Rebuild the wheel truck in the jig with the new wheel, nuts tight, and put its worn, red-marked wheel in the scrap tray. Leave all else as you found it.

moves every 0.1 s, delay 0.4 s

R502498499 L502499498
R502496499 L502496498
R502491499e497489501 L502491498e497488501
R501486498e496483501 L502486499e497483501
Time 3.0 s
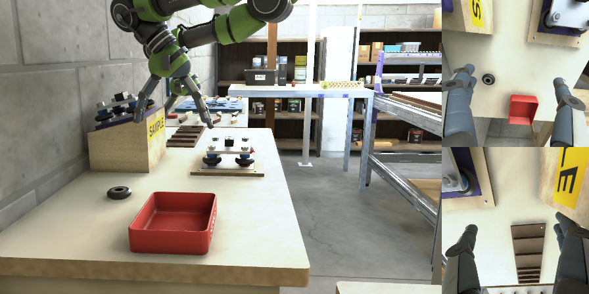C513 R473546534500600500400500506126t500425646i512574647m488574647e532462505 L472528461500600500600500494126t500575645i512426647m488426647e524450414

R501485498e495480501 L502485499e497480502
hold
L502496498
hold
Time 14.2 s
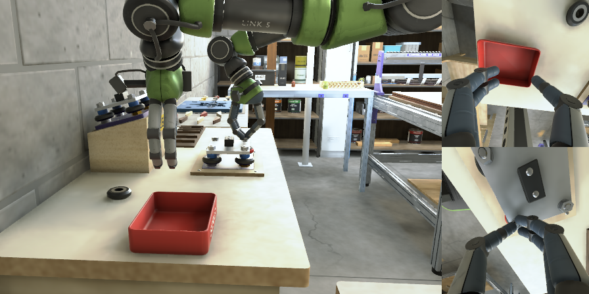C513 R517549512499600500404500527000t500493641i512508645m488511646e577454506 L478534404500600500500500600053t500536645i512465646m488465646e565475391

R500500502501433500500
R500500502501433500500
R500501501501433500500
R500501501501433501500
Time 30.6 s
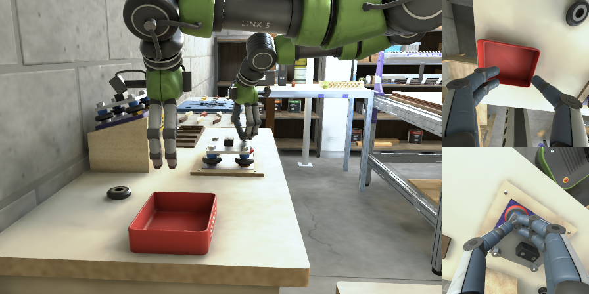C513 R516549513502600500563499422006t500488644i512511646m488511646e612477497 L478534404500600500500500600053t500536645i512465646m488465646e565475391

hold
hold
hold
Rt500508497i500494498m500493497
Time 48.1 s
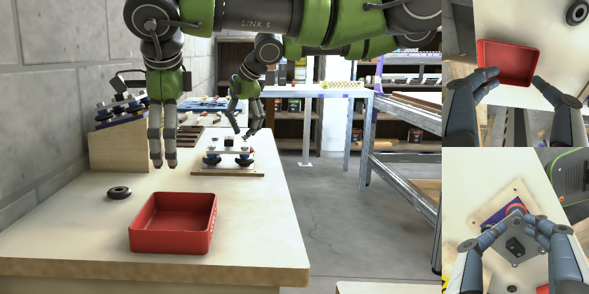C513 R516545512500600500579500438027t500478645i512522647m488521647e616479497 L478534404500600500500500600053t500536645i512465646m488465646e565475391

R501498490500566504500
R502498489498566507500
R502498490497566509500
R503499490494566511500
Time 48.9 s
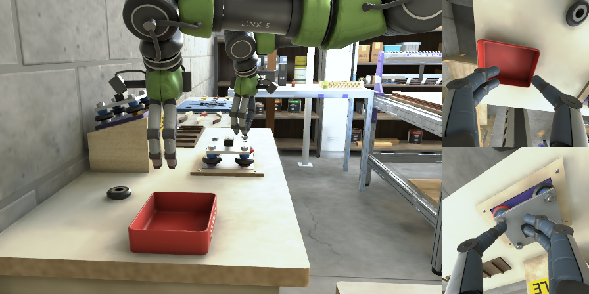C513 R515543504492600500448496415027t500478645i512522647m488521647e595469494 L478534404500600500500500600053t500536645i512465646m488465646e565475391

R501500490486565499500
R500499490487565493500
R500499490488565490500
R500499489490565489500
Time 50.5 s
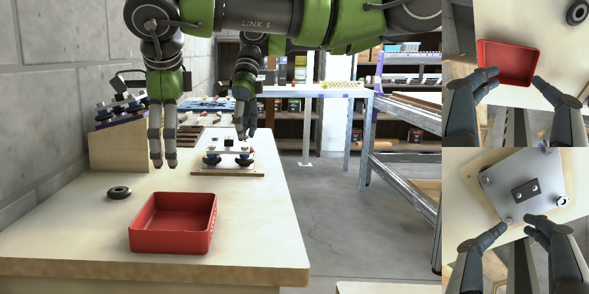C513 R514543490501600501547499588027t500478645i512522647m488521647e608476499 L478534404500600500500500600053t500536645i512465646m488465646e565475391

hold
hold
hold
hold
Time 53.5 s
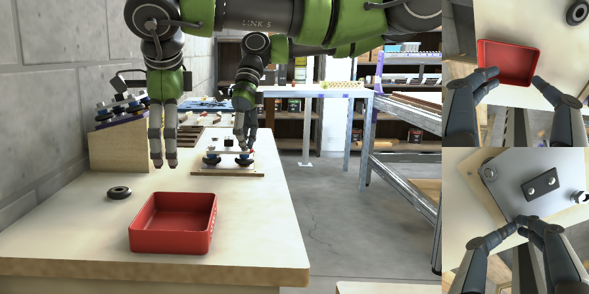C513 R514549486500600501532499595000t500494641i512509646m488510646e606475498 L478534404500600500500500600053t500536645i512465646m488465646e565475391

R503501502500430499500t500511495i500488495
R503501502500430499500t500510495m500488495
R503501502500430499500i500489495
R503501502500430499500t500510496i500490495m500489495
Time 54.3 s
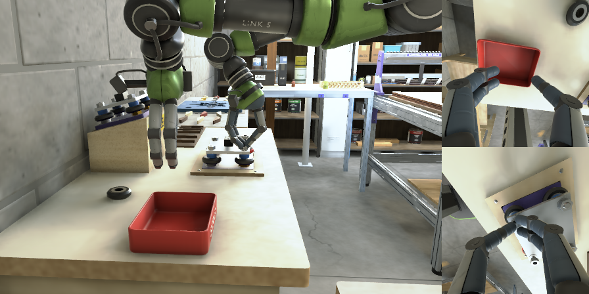C513 R515549486499600500404499528000t500493642i512508646m488509646e577454494 L478534404500600500500500600053t500536645i512465646m488465646e565475391

R502502503501430500500
R502502502501430500500
R501502502501430500500t500509496i500491496m500491496
R501502502501430500500
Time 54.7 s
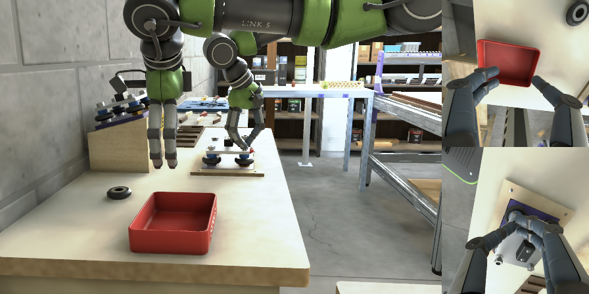C513 R515549486499600499413499450000t500493642i512508645m488509646e576453488 L478534404500600500500500600053t500536645i512465646m488465646e565475391

R501502502501430500500
R501502502501430500500
R501502501501430501500
R501502501500430501500t500508497
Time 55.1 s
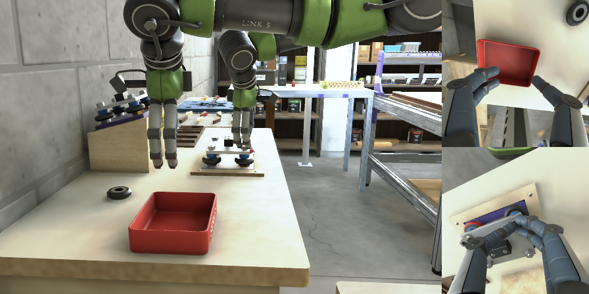C513 R515549487500600499476499403000t500493642i512508645m488509646e590465486 L478534404500600500500500600053t500536645i512465646m488465646e565475391

R501502500500431501500
R501502500500433501500
R501502500500437501500
R500502500500452501500
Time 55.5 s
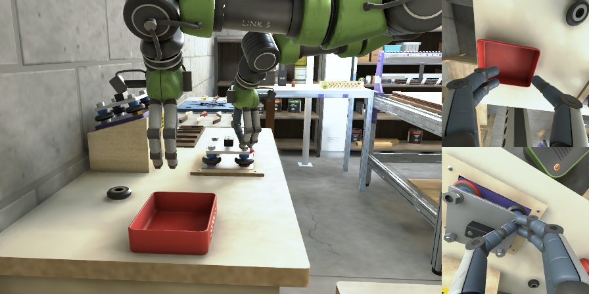C513 R514548487501600500554499416000t500493642i512508645m488509646e605474488 L478534404500600500500500600053t500536645i512465646m488465646e565475391

hold
R501502501500489501500i500492496m500492496
Rt500507497
Ri500493497m500492497
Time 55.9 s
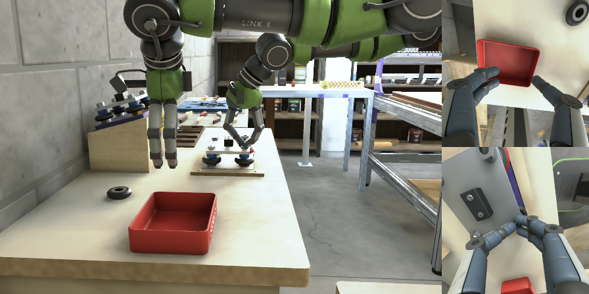C513 R514548486501600500597499476000t500493642i512508645m488509646e615478492 L478534404500600500500500600053t500536645i512465646m488465646e565475391

hold
Rt500506498m500493497
Rt500500499i500498499m500498499
Rt500491502i500507500m500506500
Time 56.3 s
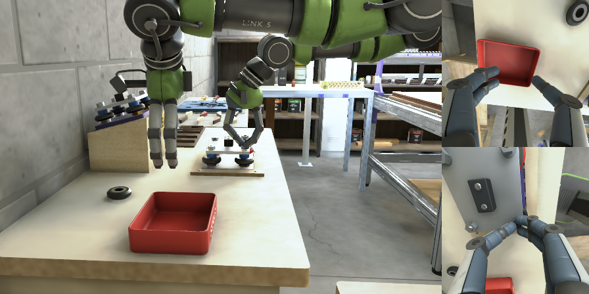C513 R514548486500600501600500492000t500493642i512509645m488509646e617479493 L478534404500600500500500600053t500536645i512465646m488465646e565475391

Rt500486503i500511501m500510501
R501502501500501500500t500484504i500512501m500512501
R501501501500503500500t500487503i500509501m500510501
R501497501500509500500t500496501i500504501m500504501
R502495501500526500500i500501500
R502494501500543500500t500502499m500499500
R502495501500557501500t500502500i500499500
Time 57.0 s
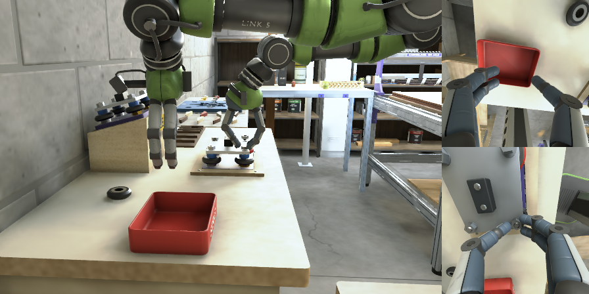C513 R514549486500600500600500492018t500482645i512517646m488517646e617479493 L478534404500600500500500600053t500536645i512465646m488465646e565475391

R501497501501564501500
R501499501501567501500
R501499501501568501500
R502499502500568501500
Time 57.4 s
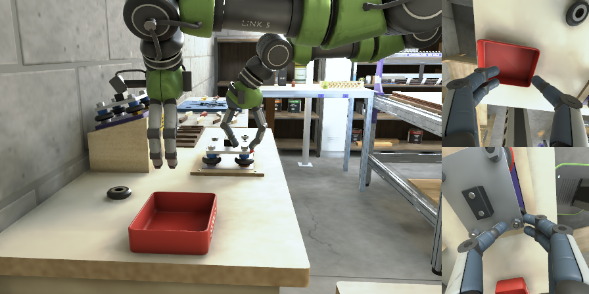C513 R514548487501600500595499468026t500478646i512521646m488521647e616478492 L478534404500600500500500600053t500536645i512465646m488465646e565475391

R502499501500568500500
R503498501500568500500
R503498500500569499500
R503498501500569499500
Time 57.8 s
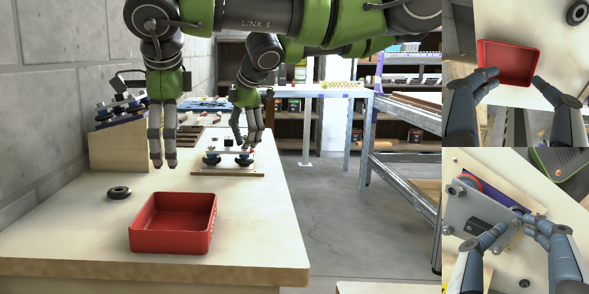C513 R515548487500600500547500412024t500479646i512520647m488521647e606475488 L478534404500600500500500600053t500536645i512465646m488465646e565475391

R503498501500568499500
R503498500500568499500
R503498500500568500500
R503498500500568500500
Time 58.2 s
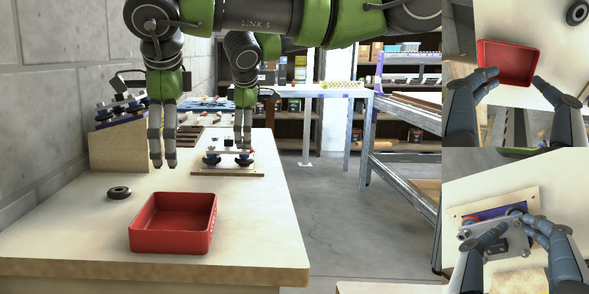C513 R515548487499600500469499405024t500479646i512520647m488521647e591466486 L478534404500600500500500600053t500536645i512465646m488465646e565475391

R503499500500568500500
R503499500500569500500
R502498499500569500500
R502498500499568500500
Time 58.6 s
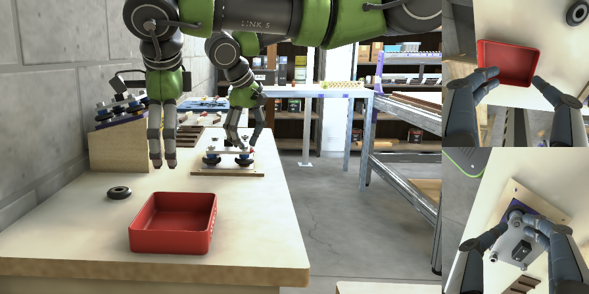C513 R515548486499600500410499456024t500479646i512520647m488521647e578455488 L478534404500600500500500600053t500536645i512465646m488465646e565475391

R502499499499568500500
R501499499499568500500
R501499499499568500500
R501499500499568501500
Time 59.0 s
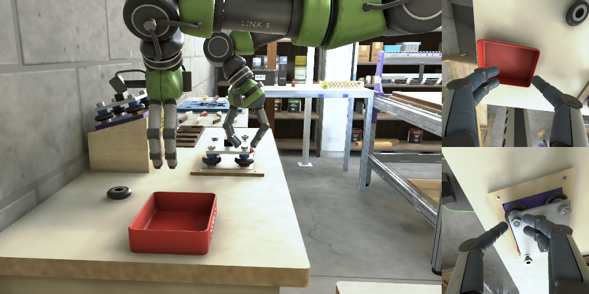C513 R515548486499600501406499534024t500479646i512520647m488521647e578456494 L478534404500600500500500600053t500536645i512465646m488465646e565475391

R501499500499568501500
R501499500500569501500
R500499501499566501500
R501499500499548501500
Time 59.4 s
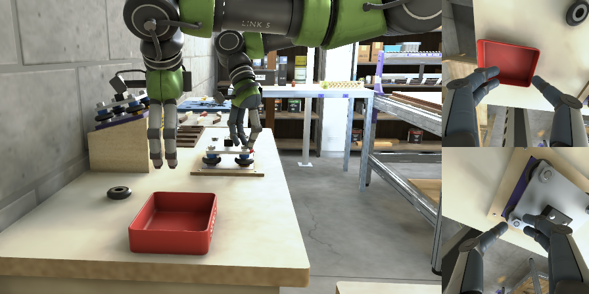C513 R515548486500600501458499591024t500479646i512520647m488521647e590466498 L478534404500600500500500600053t500536645i512465646m488465646e565475391

R501499500499526501500
hold
hold
hold
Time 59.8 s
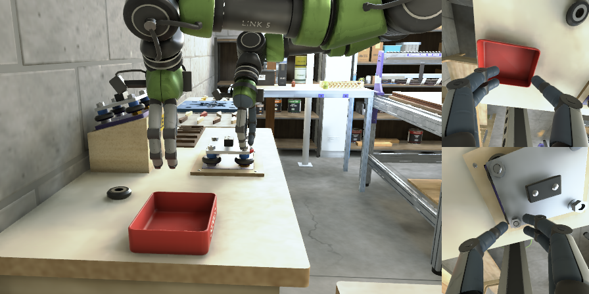C513 R514548486501600501536499593024t500479646i512520647m488521647e606475498 L478534404500600500500500600053t500536645i512465646m488465646e565475391

hold
R501502500t500506500i500495500m500493500
R501505501m500490500
Rt500506500i500495500m500495500
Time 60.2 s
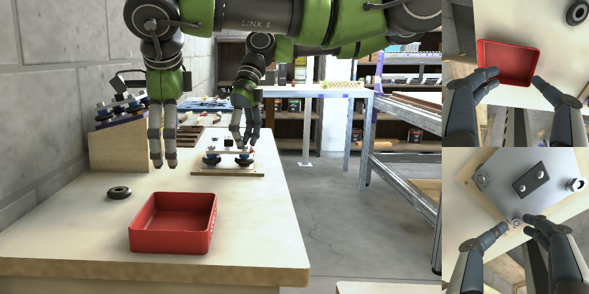C513 R514548486500600500557500582024t500479646i512520647m488521647e610476497 L478534404500600500500500600053t500536645i512465646m488465646e565475391

R501503501500499500500t500506500i500495500m500495500
R501501500500498500500t500504500i500495500m500499500
R502500500500493500500t500503498i500498499m500497499
R502500500501475500500t500507497i500496498m500494498
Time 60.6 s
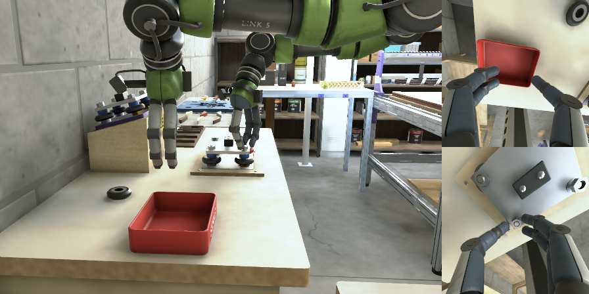C513 R514548486500600500556500583017t500483646i512517647m488516647e610476497 L478534404500600500500500600053t500536645i512465646m488465646e565475391

R503500501501455500500t500510495i500494497m500491497
R502499500500440500500i500494497m500492497
R503499501499434499500t500511495i500493497
R503499501499432499500t500512494i500493497m500492496
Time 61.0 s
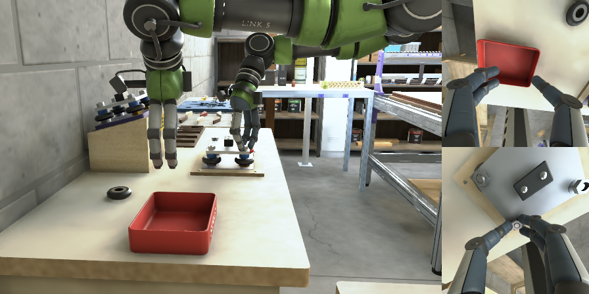C513 R514549486500600500554500584010t500487646i512513647m488513647e609476497 L478534404500600500500500600053t500536645i512465646m488465646e565475391

R503498501499431499500t500513494i500492497m500491496
R503498502500431499500t500514494i500491497m500490496
R503498502500432499500
R502498502500432499500t500513494
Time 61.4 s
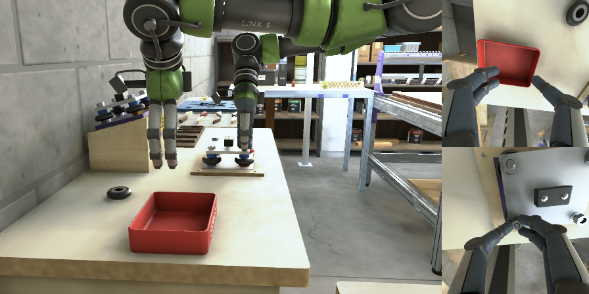C513 R515549486500600501498499600007t500488645i512512645m488511646e598471498 L478534404500600500500500600053t500536645i512465646m488465646e565475391

R502498502500432500500
R502498502501431500500
R502498502501431500500
R502498502501431499500
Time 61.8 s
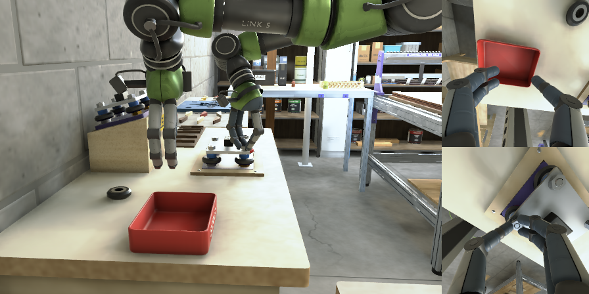C513 R515549486499600500427499568006t500488644i512512645m488511646e583460497 L478534404500600500500500600053t500536645i512465646m488465646e565475391

R501498502501431499500
R501499502501431500500
R501499502501431500500
R501499502501431501500
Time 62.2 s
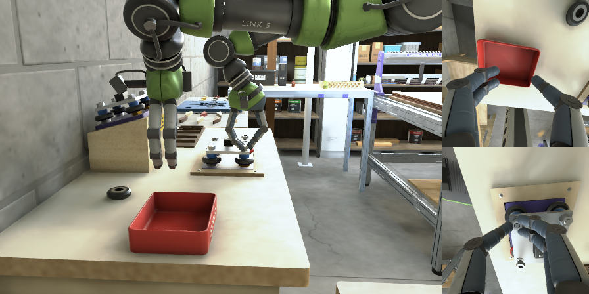C513 R515549486499600500400499496006t500488644i512512645m488511646e574452491 L478534404500600500500500600053t500536645i512465646m488465646e565475391

R500499501501431501500
R500499501501431501500
R500499501501431501500
R500499500501431501500
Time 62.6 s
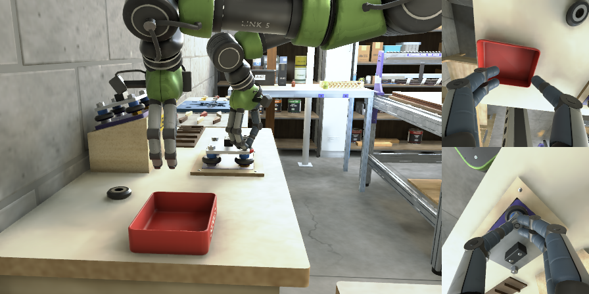C513 R515549487500600499433499425006t500488644i512512646m488511646e582459486 L478534404500600500500500600053t500536645i512465646m488465646e565475391

R500499500501430501500
R501499500501430501500
R501499500500431501500
R501499499500434501500
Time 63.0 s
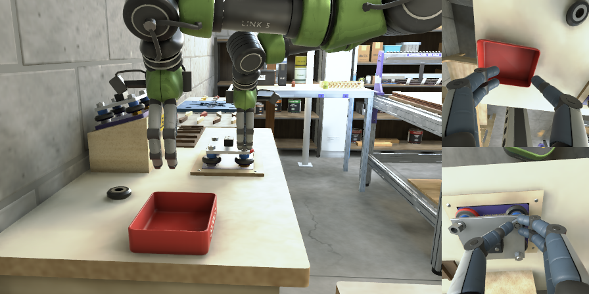C513 R514549487501600499507499400006t500488644i512512646m488511646e597470487 L478534404500600500500500600053t500536645i512465646m488465646e565475391

R501499499499438502500
R501499500499453502500
R501499501499473503500
R501499501500489502500
